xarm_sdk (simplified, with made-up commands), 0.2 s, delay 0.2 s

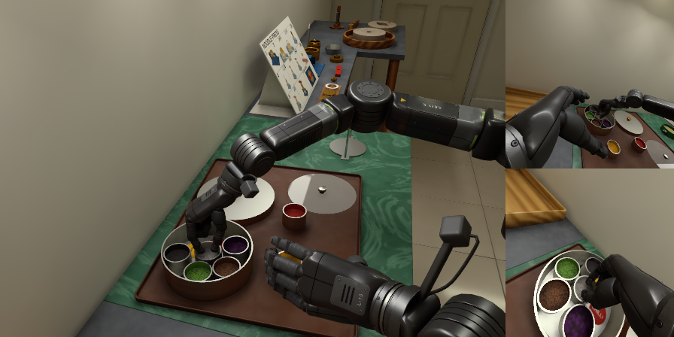R 697 -97 59, -3 17 -98, 98 17 0, 3, tips 15 33 124, 16 60 125, 6 44 74, -10 40 66, -21 39 59. L 501 122 260, 13 -86 -50, -97 0 -24, 96, tips 15 12 123, 21 -106 124, 4 -106 125, -13 -107 122, -28 -104 102. Camera 565 547 676, 4 -84 -54, -100 -5 -1
right.set_servo_cartesian([697.5, -97.1, 59.4, 179.7, -10.1, 100.0])
right.set_gripper_position(31)
right.move_thumb(15.2, 33.5, 124.4)
right.move_index(15.7, 60.3, 125.5)
right.move_middle(6.5, 43.7, 73.9)
right.move_ring(-9.9, 39.9, 66.3)
right.move_little(-21.4, 38.8, 59.3)
left.set_servo_cartesian([500.7, 121.5, 260.0, -154.1, -56.1, -111.8])
left.set_gripper_position(850)
left.move_thumb(15.0, 11.9, 123.1)
left.move_index(21.1, -105.6, 124.2)
left.move_middle(4.0, -106.2, 125.3)
left.move_ring(-12.6, -106.9, 121.5)
left.move_little(-28.1, -104.4, 102.2)

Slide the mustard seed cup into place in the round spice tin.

right.set_servo_cartesian([706.9, -95.8, 80.5, 179.2, -11.6, 90.0])
right.set_gripper_position(38)
right.move_thumb(15.4, 33.0, 124.6)
right.move_index(15.7, 61.1, 125.6)
right.move_middle(6.4, 43.7, 73.3)
right.move_ring(-10.0, 39.9, 65.9)
right.move_little(-21.0, 38.7, 59.3)
left.set_servo_cartesian([500.4, 121.5, 260.2, -154.0, -56.0, -111.9])
